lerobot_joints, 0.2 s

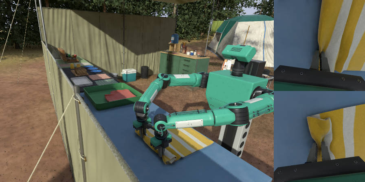R joints 95 13 -112 50 -69 83 -56, 755 -132 26, -12 1 -99, -99 0 12, 12. L joints 93 4 -109 41 110 -85 -55, 758 61 25, -12 0 -99, -99 1 12, 4. Torso joints 505. Base. Camera 1278 626 670, -49 -80 -34, -86 51 3
{"right_j1.pos": 94.8, "right_j2.pos": 12.9, "right_j3.pos": -111.6, "right_j4.pos": 49.9, "right_j5.pos": -68.9, "right_j6.pos": 82.8, "right_j7.pos": -56.4, "right_grip.pos": 11, "left_j1.pos": 92.7, "left_j2.pos": 3.8, "left_j3.pos": -109.2, "left_j4.pos": 41.4, "left_j5.pos": 109.9, "left_j6.pos": -85.2, "left_j7.pos": -55.3, "left_grip.pos": 4, "t1.pos": 505.0, "forward.pos": 0.0, "left.pos": 0.0, "turn_left.pos": 0.0}

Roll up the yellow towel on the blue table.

{"right_j1.pos": 97.1, "right_j2.pos": 16.6, "right_j3.pos": -112.3, "right_j4.pos": 58.6, "right_j5.pos": -72.1, "right_j6.pos": 77.0, "right_j7.pos": -51.5, "right_grip.pos": 7, "left_j1.pos": 95.3, "left_j2.pos": 7.6, "left_j3.pos": -109.8, "left_j4.pos": 51.0, "left_j5.pos": 106.9, "left_j6.pos": -79.9, "left_j7.pos": -49.7, "left_grip.pos": 2, "t1.pos": 505.0, "forward.pos": -0.1, "left.pos": 0.2, "turn_left.pos": 0.0}
